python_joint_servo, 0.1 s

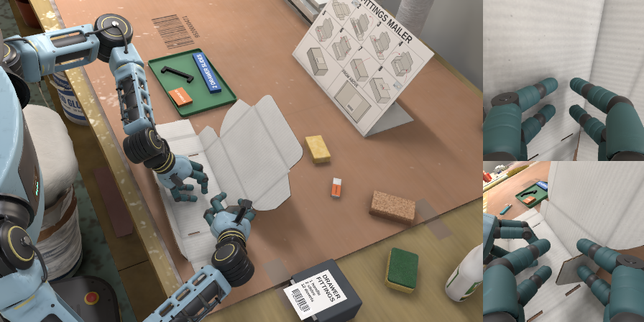R joints 25 34 -27 97 94 -59 53, 520 -60 82, 23 89 -38, 87 -36 -32, 29, tips 18 -22 131, 19 23 131, -19 25 132, -19 -23 131. L joints 85 30 -106 118 42 -77 -75, 467 51 25, 56 -2 -83, 82 11 55, 12, tips 19 15 131, 19 -14 131, -19 -18 132, -19 15 131. Torso joints 638. Base. Camera 270 -739 1061, 24 62 -75, 96 -28 8
right.servo_j([0.440, 0.588, -0.477, 1.686, 1.648, -1.038, 0.925])
right.gripper.move(0.029)
right.move_thumb(0.018, -0.022, 0.131)
right.move_index(0.019, 0.023, 0.131)
right.move_middle(-0.019, 0.025, 0.132)
right.move_ring(-0.019, -0.023, 0.131)
left.servo_j([1.483, 0.525, -1.852, 2.066, 0.733, -1.350, -1.308])
left.gripper.move(0.012)
left.move_thumb(0.019, 0.015, 0.131)
left.move_index(0.019, -0.014, 0.131)
left.move_middle(-0.019, -0.018, 0.132)
left.move_ring(-0.019, 0.015, 0.131)
torso.move(0.638)
base.move(0.000, 0.000, 0.000)

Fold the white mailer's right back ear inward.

right.servo_j([0.441, 0.521, -0.532, 1.690, 1.542, -0.934, 1.006])
right.gripper.move(0.028)
right.move_middle(-0.019, 0.021, 0.132)
right.move_ring(-0.019, -0.023, 0.132)
left.servo_j([1.463, 0.522, -1.866, 2.050, 0.720, -1.325, -1.303])
left.gripper.move(0.047)
left.move_index(0.019, -0.049, 0.134)
left.move_middle(-0.019, -0.044, 0.136)
torso.move(0.637)
